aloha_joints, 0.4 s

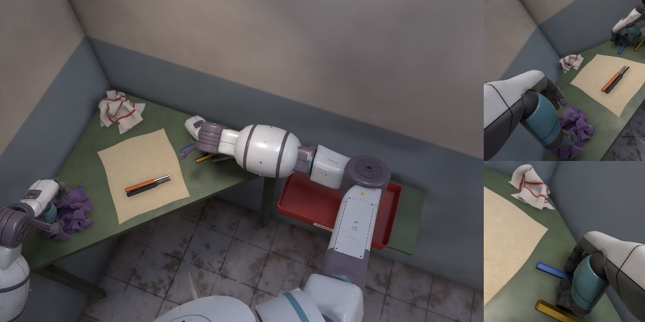R joints 86 48 -75 99 38 -62 58, 800 -203 -1, 1 0 -100, 100 2 1, 8, tips 24 38 133, 26 77 135, 9 55 92. L joints 56 41 -15 125 48 -95 19, 653 240 184, 0 0 -100, -94 34 0, 60, tips 21 -18 153, 30 -98 155, 6 -99 154. Torso joints 454. Base. Camera 111 -87 1286, 40 -16 -90, -38 -92 0
[0.969, 0.721, -0.264, 2.175, 0.842, -1.666, 0.324, 0.50, 0.021, -0.018, 0.153, 0.030, -0.098, 0.155, 0.006, -0.099, 0.154, 1.495, 0.829, -1.316, 1.732, 0.656, -1.085, 1.012, 0.06, 0.024, 0.038, 0.133, 0.026, 0.077, 0.135, 0.009, 0.055, 0.092, 0.454, 0.000, 0.000, 0.000]

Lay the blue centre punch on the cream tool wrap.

[0.971, 0.720, -0.265, 2.174, 0.842, -1.666, 0.324, 0.50, 0.021, -0.019, 0.153, 0.030, -0.098, 0.155, 0.006, -0.099, 0.154, 1.495, 0.828, -1.319, 1.730, 0.655, -1.084, 1.012, 0.01, 0.024, 0.043, 0.133, 0.026, 0.074, 0.136, 0.009, 0.055, 0.093, 0.453, 0.000, 0.000, 0.000]
